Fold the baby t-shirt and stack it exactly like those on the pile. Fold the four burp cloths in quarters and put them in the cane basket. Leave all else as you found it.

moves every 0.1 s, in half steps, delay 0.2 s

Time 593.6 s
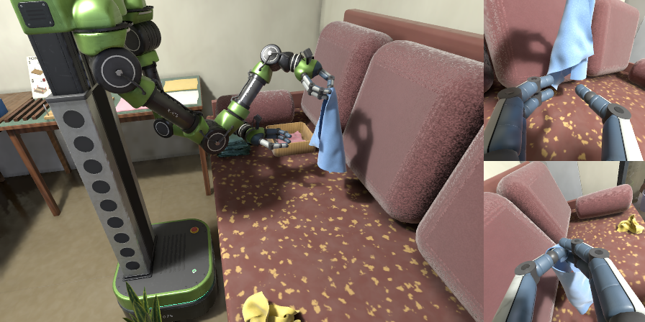C533 R562581467541540419409525466000t500496645i512501646m488504647e465619475 L533633485594508467467500406032t500525645i512476647m488476647e406641551

hold
hold
hold
R497498499491492509500
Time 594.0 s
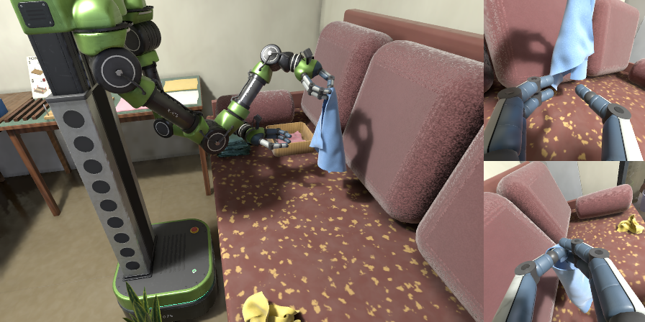C533 R562581467541540419409525466000t500496645i512501646m488504647e465619475 L533633485594508467467500406032t500525645i512476647m488476647e406641551

R497498499480482518500 L498500501
R497500499472474526500
R497500499470472527500
R497500499469470527500 L498500501
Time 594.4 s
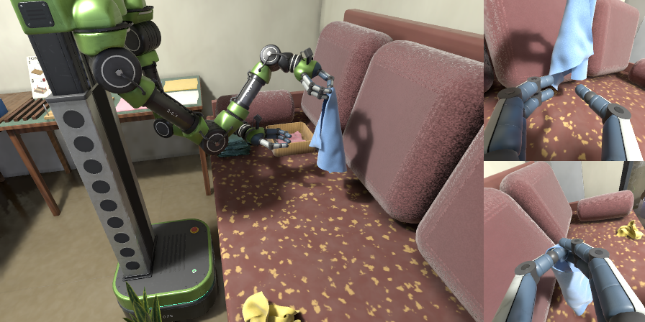C533 R562581467545537418411515458000t500496645i512501646m488504647e464620474 L533633485594508467467500406032t500525645i512476647m488476647e406641551

R497500499469470527500
R497500499469470527500
R497500499469470527500 L498500501
R497498499469470527500
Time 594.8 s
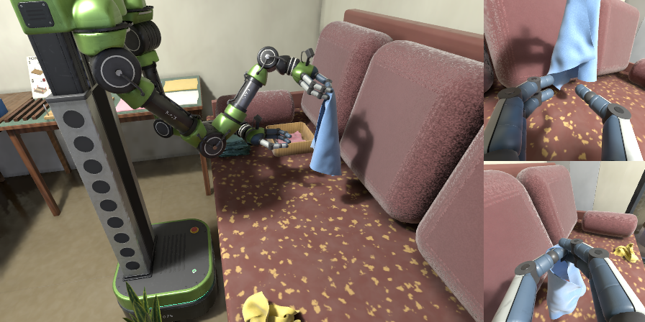C533 R562581467553530421418493443000t500496644i512500645m488504647e463622472 L533633485594508467467500406032t500525645i512476647m488476647e406641551

R498498501469470529500
R497498499469470529500 L498500501
R497500499469472527500
R497500499466474526500 L496500502
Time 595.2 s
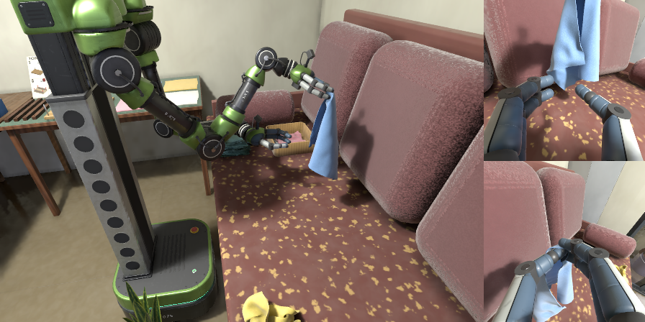C533 R562581467561526425432470434000t500496644i512500645m488504647e462623471 L533633485594508467467501406032t500525645i512476647m488476647e406641551

R497500499462476524500
R498500501462476522500
R498500501461478520500 L498498501
R497500499461478520500 L499500503
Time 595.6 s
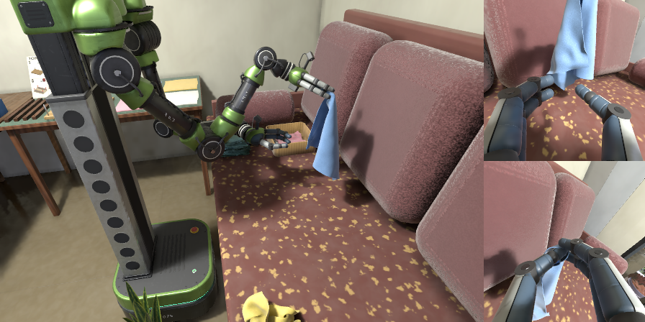C533 R562581467568520430447447433000t500496644i512500645m488504647e462623469 L533633486594508467467501406032t500525645i512476647m488476647e406641551

R497500499461478520500
R499498498461478520500
R499498498461478520500
R499500498461478520500
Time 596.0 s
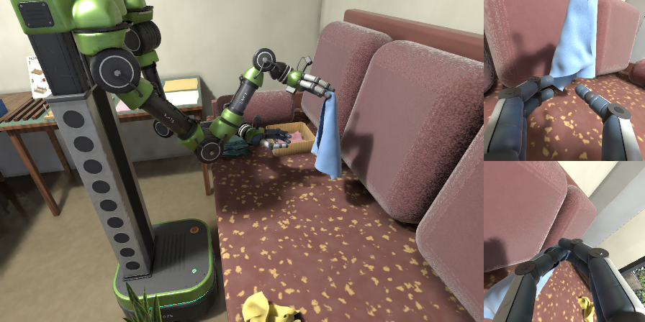C533 R562581467574514434460430440000t500496644i512500645m488504647e461624469 L533634486594508467467501406032t500525645i512476647m488476647e406641551

R497500499461478520500 L498500501
R497500497461478520500 L496500502
R497498497461478520500
R497498499460480518500
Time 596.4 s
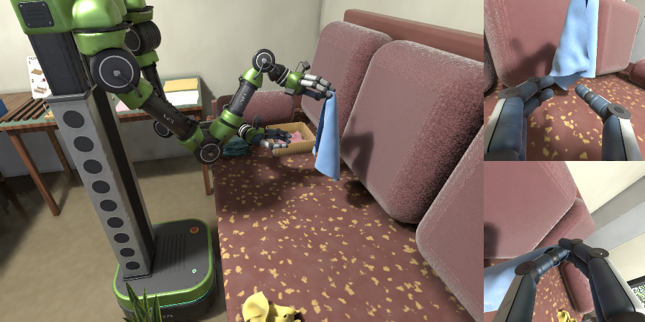C533 R563581467581509443478413455000t500496644i512500645m488504647e461625468 L533634486594508467467501406032t500525645i512476647m488476647e406641551

R497498499460480518500
R497500499460482518500 L498500501
R499500498462482517500
R499500498462482517500
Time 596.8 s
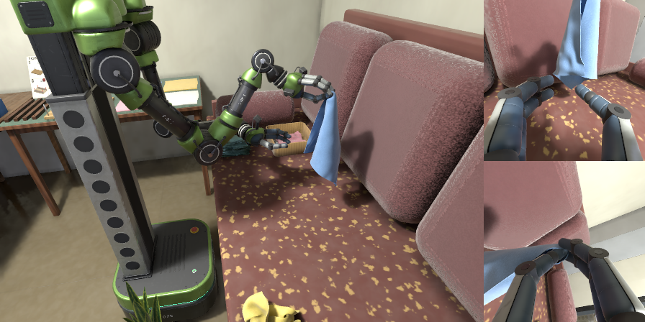C533 R563581467586506450490405472000t500496644i512500645m488503647e460625467 L533634486594508467467501406032t500525645i512476647m488476647e406641551

R499498498462482517500 L498500501
R497498499460482518500
R497498499460482518500
R497498499460482518500 L496500502
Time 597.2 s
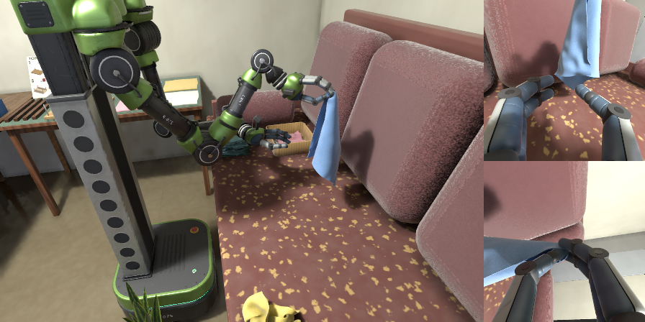C533 R563581467591505459503400495000t500496644i512500645m488503647e460625467 L533634486594508467467501406032t500525645i512476647m488476647e406641551

R499498498460482518500
R499498498459482516500
R499498498459482516500 L499498503
R497498499457486517500
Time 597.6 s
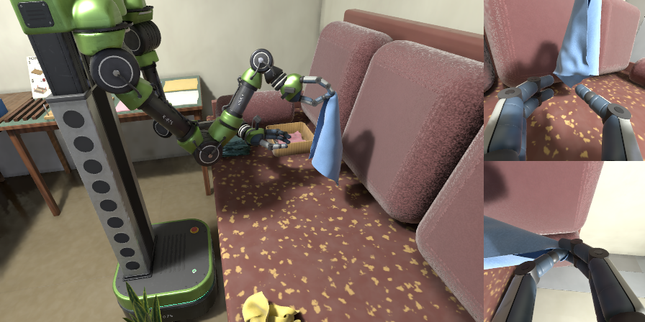C533 R563581467594506467512403519000t500496644i512500645m488503647e460625466 L533634487594508467467501406032t500525645i512476647m488476647e405641551

R497498499455490516500 L499500503
R498498501452494515500
R500498500451494513500
R500498500451496513500
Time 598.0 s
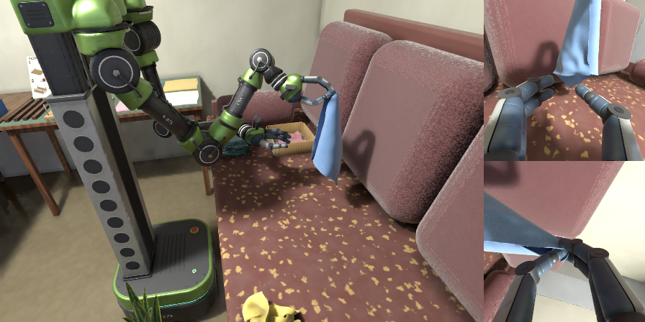C533 R563581467596507472519412543000t500496644i512500645m488503647e460625467 L533634487594508467467501406032t500525645i512476647m488476647e405641551

R500498500449496512500 L496500502
R498498501449496512500
R498500501449496514500
R498498501451494513500 L498500501
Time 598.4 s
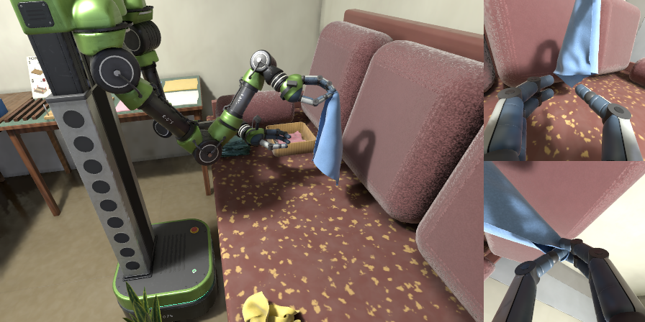C533 R564581467596507473524429566000t500497644i512500645m488503647e459626468 L533635487594508467467500406032t500525645i512476647m488476647e405641551

R500498500453496513500
R498498501465496509500 L498500501
hold
R497498499
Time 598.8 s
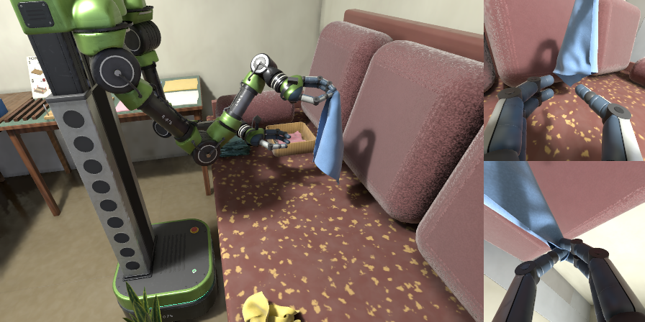C533 R564581467596507474526450583000t500497644i512500645m488503647e458626468 L533635487594508467467501406032t500525645i512476647m488476647e405641551

hold
hold
hold
hold
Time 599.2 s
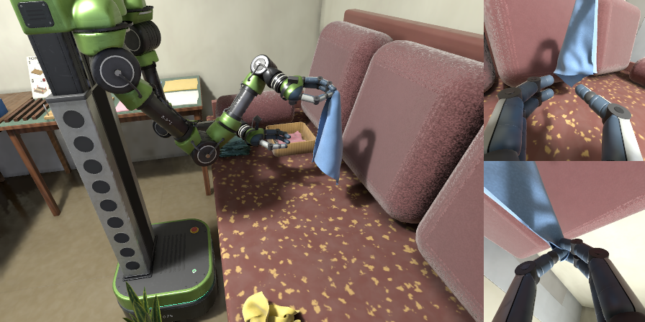C533 R564581467596507474526453585000t500497644i512500645m488503647e457627468 L533635487594508467467501406032t500525645i512476647m488476647e405641551

hold
hold
hold
hold
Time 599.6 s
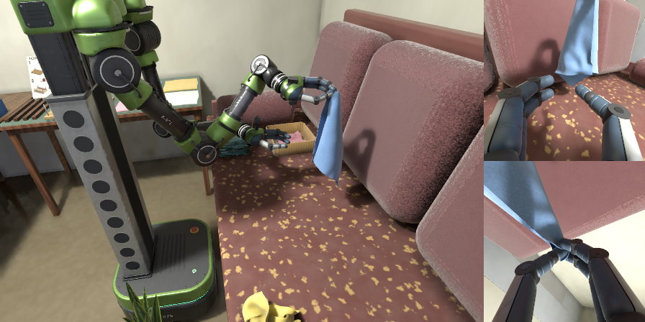C533 R564581467596507474526453584000t500497644i512500645m488503647e457627468 L533635487594508467467501406032t500525645i512476647m488476647e405641551

hold
hold
hold
hold
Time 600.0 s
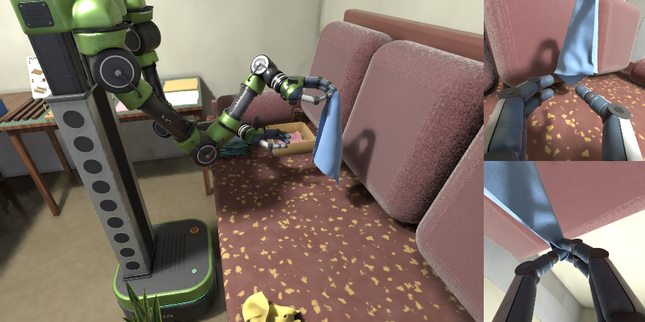C533 R564581467596507474526453584000t500497644i512500645m488503647e457627468 L533635487594508467467501406032t500525645i512476647m488476647e405641551

hold
hold
hold
hold
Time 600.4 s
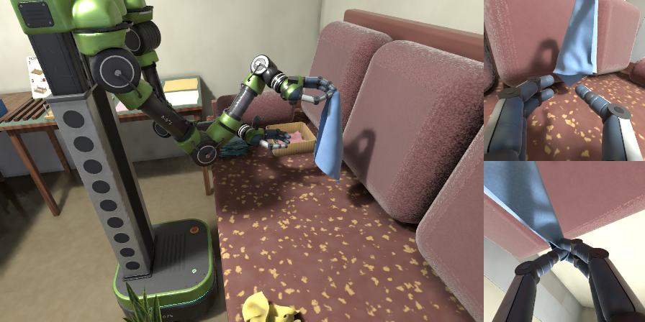C533 R564581467596507474526453584000t500497644i512500645m488503647e457627468 L533635487594508467467501406032t500525645i512476647m488476647e405641551

hold
hold
hold
hold
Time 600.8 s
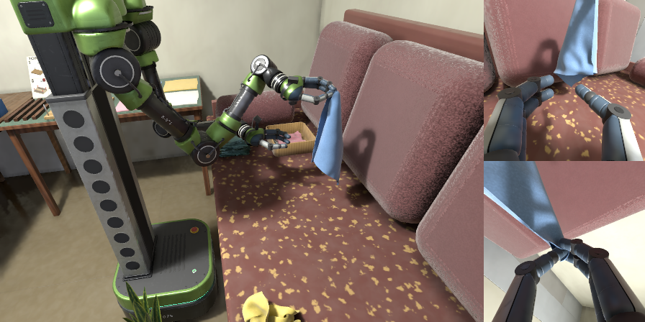C533 R564581467596507474526453584000t500497644i512500645m488503647e457627468 L533635487594508467467501406032t500525645i512476647m488476647e405641551

hold
hold
hold
hold
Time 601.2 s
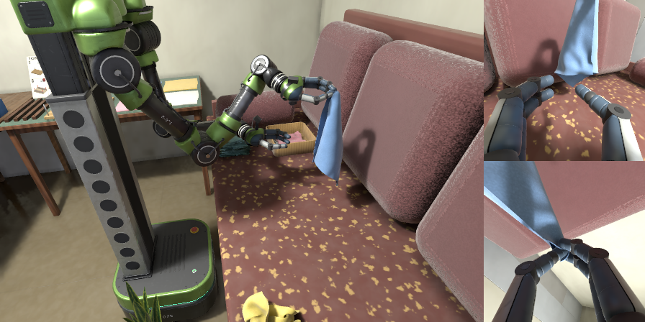C533 R564581467596507474526453584000t500497644i512500645m488503647e457627468 L533635487594508467467501406032t500525645i512476647m488476647e405641551

hold
hold
hold
hold
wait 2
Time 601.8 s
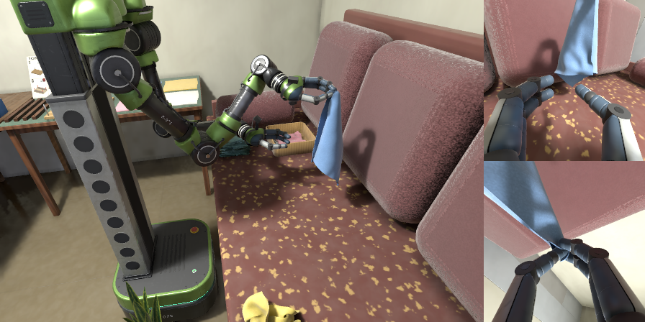C533 R564581467596507474526453584000t500497644i512500645m488503647e457627468 L533635487594508467467501406032t500525645i512476647m488476647e405641551

hold
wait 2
R509500509497508499500 L508500494499494498500t500502500i500498500m500498500
R519502518497516499500 L521504488499488498500
R527502525495524498500 L529506482499484498500i500499500m500498500
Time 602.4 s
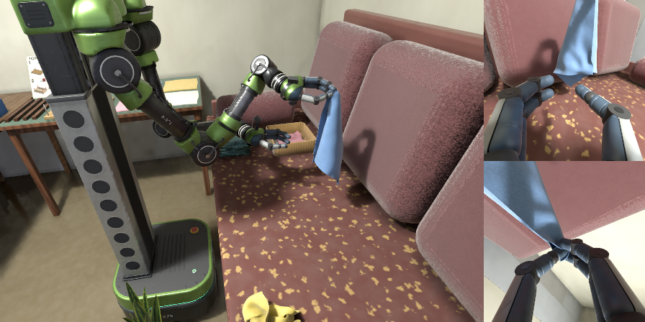C533 R564581467596507474526453584000t500497644i512500645m488503647e458626469 L533635487594508467467500406032t500525645i512476647m488476647e405641551

R529502526495526498500 L533506481499484498500
R530502528495526498500 L533504481499482498500
R529502526495526498500 L531506482499482498500
R529502526495526498500 L533504481501482497500
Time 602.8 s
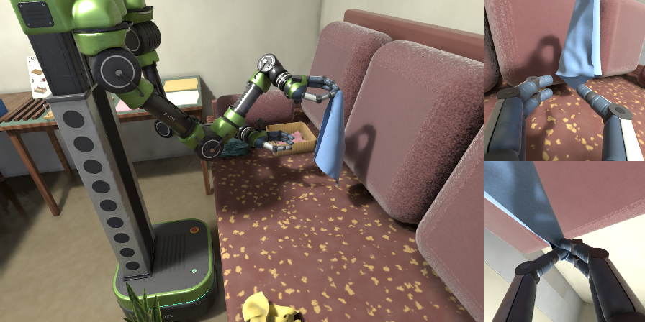C533 R568582471592506462536455582000t500497644i512500646m488503647e463621474 L538636485597506475475500403036t500527646i512474647m488474647e409641549

R529502526495526498500 L532506479501484497500
R530502528493526499500 L533506481501482497500
R530502528493526499500 L532506479499482498500
R529502526495526498500 L533504481499482498500
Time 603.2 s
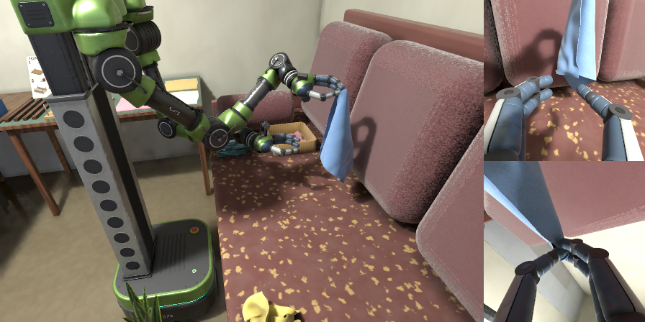C533 R573582474587504450546457577000t500497644i512500646m488503647e468616478 L543637482598505484483501401036t500527646i512474647m488474647e413640547

R529502524495524498500 L530504480499484498500
R519500518497518499500 L522502486
R509498509
hold
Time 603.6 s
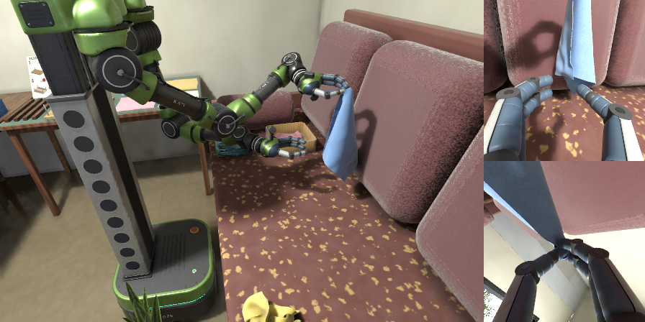C533 R578583478578501438557459571000t500497644i512500646m488503647e475606484 L548638479600504493493500400036t500527646i512474647m488474647e418638543

hold
hold
hold
hold
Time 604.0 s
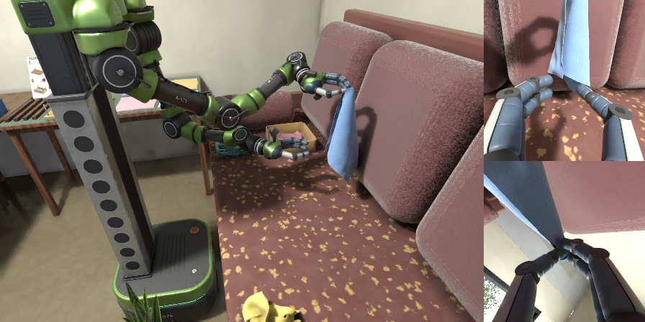C533 R579583479575500434560459569000t500497644i512501646m488504647e477602485 L550638479600504496496500400036t500527646i512474647m488474647e420638541

hold
hold
hold
hold
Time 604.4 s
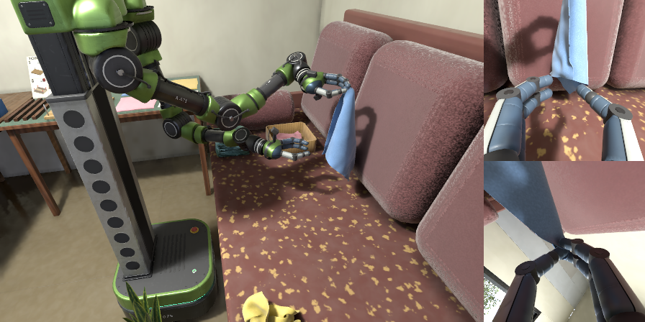C533 R579583479576500434560459569000t500497644i512501646m488503647e477602485 L550638479600504496496500400036t500527646i512474647m488474647e420638541

hold
hold
hold
hold
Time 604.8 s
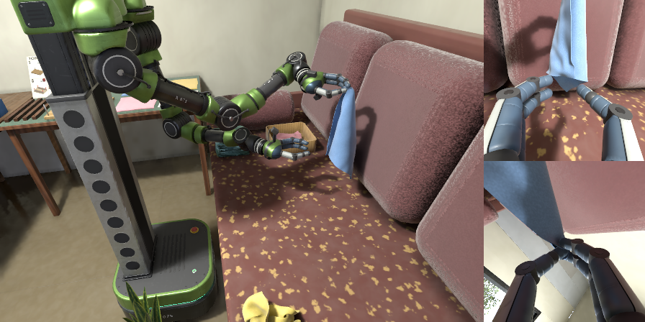C533 R579583479576500434560459569000t500497644i512501646m488503647e477602485 L550638479600504496496500400036t500527646i512474647m488474647e420638541

hold
hold
hold
hold
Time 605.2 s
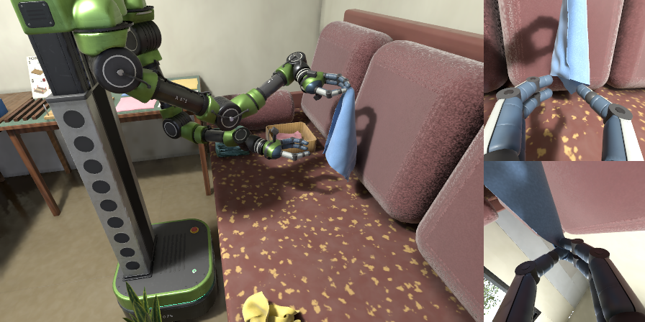C533 R579583479576500434560459569000t500497644i512501646m488503647e477602485 L550638479600504496496500400036t500527646i512474647m488474647e420638541

hold
hold
hold
hold
